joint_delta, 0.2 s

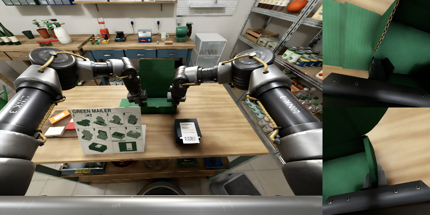R joints 96 8 -117 83 -58 -16 -15, 649 -91 884, 44 0 -90, 0 -100 0, 9. L joints 97 14 -116 76 -60 16 -24, 604 128 886, 0 -15 -99, 3 -99 15, 0. Torso joints 727. Base. Head 0 49. Camera 124 0 1420, 66 0 -75, 0 -100 0

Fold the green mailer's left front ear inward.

R481500484510528442503498 L488503527533517479530501 T499 B500500500 E500500
